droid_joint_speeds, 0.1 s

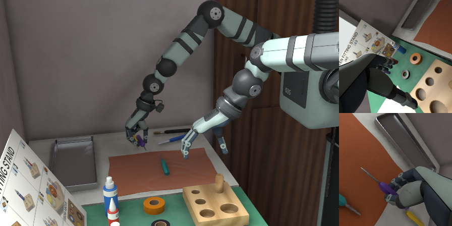R joints 126 2 11 88 13 -15 0, 585 -172 64, -24 1 -97, 97 -7 -24, 12, tips 12 26 104, 19 49 105, 5 51 105, -9 36 47. L joints 141 47 51 128 56 7 -24, 468 194 186, 0 1 -100, -99 17 0, 81, tips 13 10 103, 18 -89 104, 3 -89 105, -11 -90 102. Torso joints 686. Base. Camera 740 1089 639, -19 -92 -35, -98 21 -2

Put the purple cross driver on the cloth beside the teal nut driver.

[-0.11, -0.45, 0.38, -0.30, 0.29, -0.67, 0.49, 1.00, -0.001, -0.019, 0.001, 0.000, 0.000, 0.000, 0.001, 0.020, 0.005, 0.000, 0.000, 0.000, 0.00, -0.01, 0.00, 0.00, 0.00, 0.00, 0.00, 0.00, 0.000, 0.000, 0.000, 0.000, 0.000, 0.000, 0.000, 0.000, 0.000, 0.000, 0.000, 0.000, 0.000, 0.000, 0.000, 0.00]
